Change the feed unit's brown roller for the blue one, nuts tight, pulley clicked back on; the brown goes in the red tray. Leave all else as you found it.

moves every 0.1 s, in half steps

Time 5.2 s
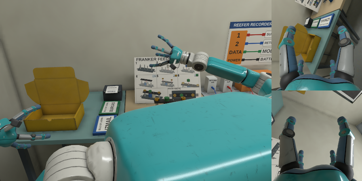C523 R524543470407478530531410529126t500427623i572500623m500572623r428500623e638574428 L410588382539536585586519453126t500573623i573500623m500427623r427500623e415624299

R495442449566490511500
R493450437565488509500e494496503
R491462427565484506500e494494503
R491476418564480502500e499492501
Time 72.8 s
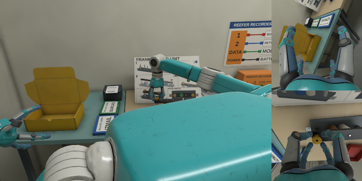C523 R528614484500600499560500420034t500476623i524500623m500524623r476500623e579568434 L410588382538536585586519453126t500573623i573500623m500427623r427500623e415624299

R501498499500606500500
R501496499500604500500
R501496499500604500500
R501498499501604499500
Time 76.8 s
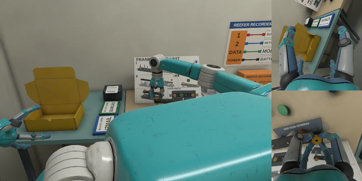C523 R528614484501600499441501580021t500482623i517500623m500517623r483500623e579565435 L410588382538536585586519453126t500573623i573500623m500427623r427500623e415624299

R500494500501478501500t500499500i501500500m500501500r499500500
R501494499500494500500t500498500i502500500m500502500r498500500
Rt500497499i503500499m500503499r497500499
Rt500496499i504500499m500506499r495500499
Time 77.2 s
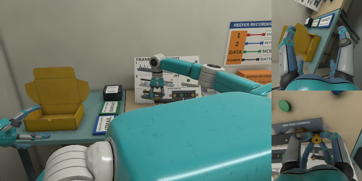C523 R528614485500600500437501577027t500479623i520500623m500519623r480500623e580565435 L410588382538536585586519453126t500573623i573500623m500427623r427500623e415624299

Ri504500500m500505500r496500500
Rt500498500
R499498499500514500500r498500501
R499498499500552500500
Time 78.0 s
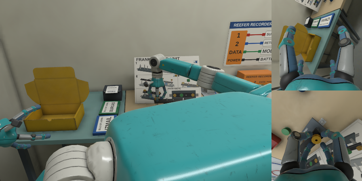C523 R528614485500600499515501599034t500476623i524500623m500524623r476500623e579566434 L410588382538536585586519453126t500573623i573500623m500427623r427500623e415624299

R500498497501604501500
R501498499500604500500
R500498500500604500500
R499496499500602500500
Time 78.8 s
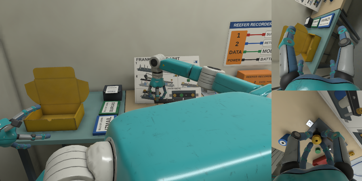C523 R528614485500600500599500486034t500476623i524500623m500524623r476500623e580567435 L410588382538536585586519453126t500573623i573500623m500427623r427500623e415624299

R500498497500604500500
R500496497500604500500
R501498499500604500500
R500498500500602500500e494510497
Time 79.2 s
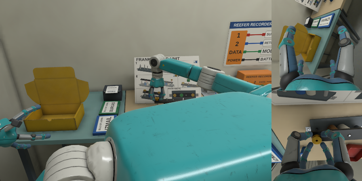C523 R528614484500600499561499421034t500476623i524500623m500524623r476500623e579567434 L410588382538536585586519453126t500573623i573500623m500427623r427500623e415624299

R500498500500602500500
R501498499500604500500
R501496499501604499500
R501498499501604499500
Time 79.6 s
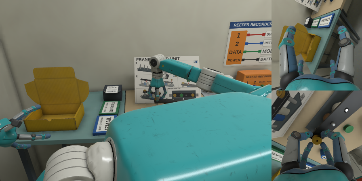C523 R528614485500600499498499400034t500476623i524500623m500524623r476500623e579569434 L410588382538536585586519453126t500573623i573500623m500427623r427500623e415624299

R500498497500604500500
R500498497500604500500
R500496497501604501500t500505500i495500500m500495500r505500500
R500496497501602501500t500509500
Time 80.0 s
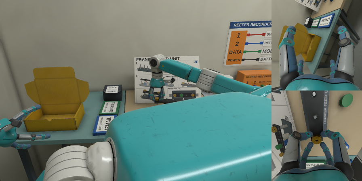C523 R528614484500600500422500438030t500478623i522500623m500522623r478500623e579570434 L410588382538536585586519453126t500573623i573500623m500427623r427500623e415624299

R503498500500590500500t500504500m500495500r506500500
R501498499500550500500t500504500i495500500m500495500r506500500
R499496499500498500500t500498500i495500500m500495500
R501496499500444500500t500503499i496500498m500495498r505500498
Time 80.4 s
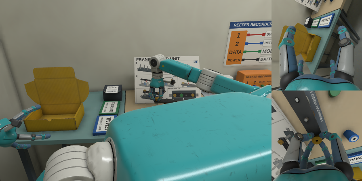C523 R528614484500600500410500456023t500481623i518500624m500518624r482500624e579570434 L410588382538536585586519453126t500573623i573500623m500427623r427500623e415624299

R501496499500406500500t500509496i488500494m500488494r512500493e497502500
R501496499500390500500t500515492i481500489m500482489r519500488
R501496499500388500500i480500488m500481488r520500488
R501494499500388500500i481500489m500481489r519500489
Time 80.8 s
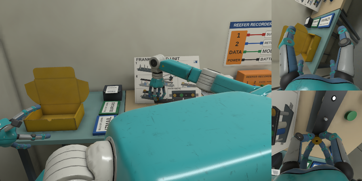C523 R528614484500600499470499405019t500484622i517500622m500516622r484500622e579570434 L410588382538536585586519453126t500573623i573500623m500427623r427500623e415624299

R501494499500390500500
R500494500500390500500
R500494500500388500500
R500494500500388500500
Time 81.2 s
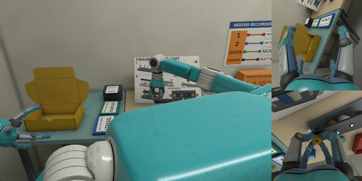C523 R528614484500600499550499414019t500484622i517500622m500516622r484500622e579568434 L410588382538536585586519453126t500573623i573500623m500427623r427500623e415624299

R500494500500388500500
R500494500501388501500
R500494500501388501500
R500494500500388500500
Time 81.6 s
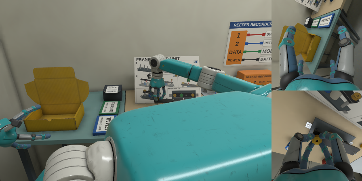C523 R528614484500600499598500480019t500484622i517500622m500516622r484500622e580567434 L410588382538536585586519453126t500573623i573500623m500427623r427500623e415624299

R500494500500388500500
R500494500500388500500
R500494500500390500500
R500494500500390500500e497502500
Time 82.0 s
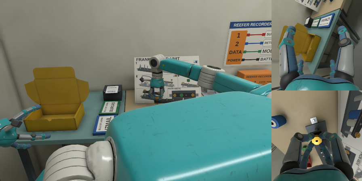C523 R528614484501600499581500558019t500484622i517500622m500516622r484500622e580566435 L410588382538536585586519453126t500573623i573500623m500427623r427500623e415624299

R500494500500388500500
R500496500500388500500
R500496500500388500500
R500496500500388500500
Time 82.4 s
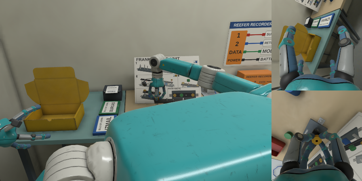C523 R528614484500600500510500599019t500483622i517500622m500516622r484500622e580566435 L410588382538536585586519453126t500573623i573500623m500427623r427500623e415624299

R500496500500388500500
R500496500500390500500
R500496500500402500500
R501494499500444500500
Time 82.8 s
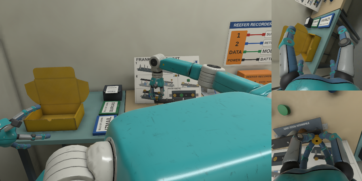C523 R528614484500600499440501580019t500483622i517500622m500516622r484500622e580565435 L410588382538536585586519453126t500573623i573500623m500427623r427500623e415624299

R501492499500482500500
hold
hold
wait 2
R499490499
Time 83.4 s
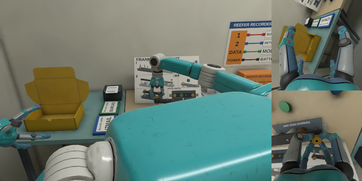C523 R528613484500600499438501579019t500483622i517500622m500516622r484500622e580565435 L410588382538536585586519453126t500573623i573500623m500427623r427500623e415624299

R500484497
R500476494500502500500
R502474489500508500500
R506476473500524500500
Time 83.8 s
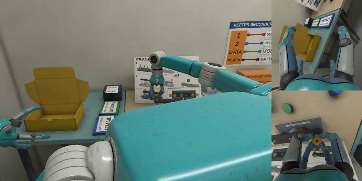C523 R528609483500600499440501580019t500483622i517500622m500516622r484500622e581563435 L410588382538536585586519453126t500573623i573500623m500427623r427500623e415624299

R511484456500542500500e547512514
R512490449500566500500e550520511
R512494449500584500500
R512502449500592500500i482499490m500482490r518499490
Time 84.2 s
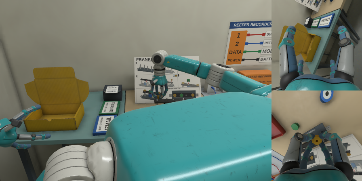C523 R530607473501600500482500598019t500483622i517500622m500516622r484500622e591566437 L410588382538536585586519453126t500573623i573500623m500427623r427500623e415624299

R511512450500596500500e537510504
R510524457499596501500e533510503
R507534466499596501500i482499490r519499490
R507544474500594500500i482499490r519499490
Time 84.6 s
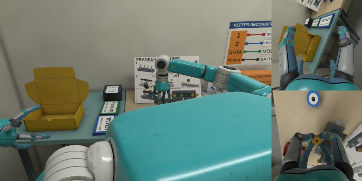C523 R532613464500600499551500586019t500483622i517500622m500516622r484500622e598569438 L410588382538536585586519453126t500573623i573500623m500427623r427500623e415624299

R505548483500590500500i482499490r519499490
R502548489500574500500i482499490r519499490
R501548493500552500500i482499490r519499490
R501548496500530500500i482499490r519499490
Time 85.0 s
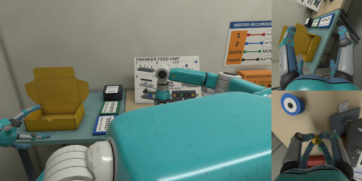C523 R533624462501600499588500547019t500483622i517500622m500516622r484500622e600576437 L410588382538536585586519453126t500573623i573500623m500427623r427500623e415624299

R503544497500512500500i482499490r519499490
R501530499i482499490r519499490
R501518499i482499490r519499490
R500506500501500501500i482499490r519499490
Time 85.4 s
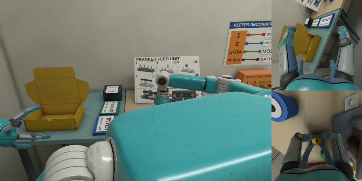C523 R533631461500600499591500542019t500484622i517500622m500516622r484500622e601580436 L410588382538536585586519453126t500573623i573500623m500427623r427500623e415624299

Ri482499490r519499490
Ri482499491r519498490
Ri482498491r519498490
Rt500510496i486499493m500486493r514499493
Rt500503499i495500498m500495498r505500498
Rt500499500i501500500m500501500r499500500
Rt500498500i502500500m500502500r498500500
Rt500497500i503500500m500503500r497500500
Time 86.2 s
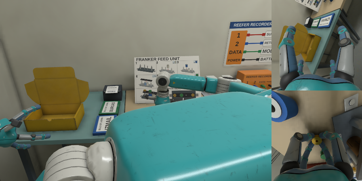C523 R533631461500600500591500542023t500482622i518500622m500518623r482500623e601580436 L410588382538536585586519453126t500573623i573500623m500427623r427500623e415624299

R501498499t500496500i504500500m500504500r496500500
Rt500494500i505500500m500506500r493500500
Rr492500501
R500494500t500497501i503500501r495500501
